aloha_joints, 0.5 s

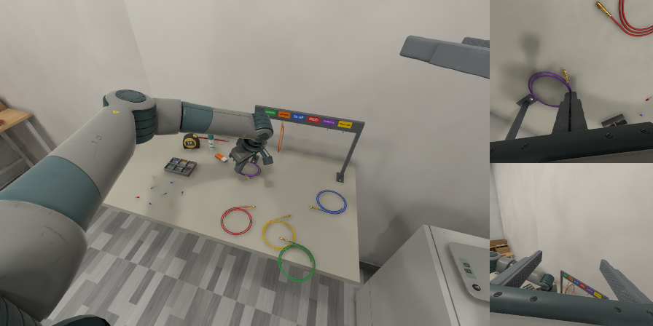R joints 58 31 -7 141 -118 84 35, 558 -137 554, 73 68 -7, 67 -74 -12, 128. L joints 84 26 -106 81 -112 83 -58, 723 245 40, 17 34 -93, -88 47 1, 1. Torso joints 773. Camera 136 25 654, 70 23 -68, 31 -95 0
[1.473, 0.460, -1.842, 1.407, -1.954, 1.442, -1.014, 0.01, 1.021, 0.548, -0.116, 2.454, -2.058, 1.462, 0.614, 1.00, 0.773]

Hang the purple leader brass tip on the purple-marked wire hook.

[1.600, 0.492, -1.792, 1.479, -1.866, 1.560, -1.041, 0.01, 1.021, 0.548, -0.116, 2.454, -2.058, 1.462, 0.614, 1.00, 0.773]
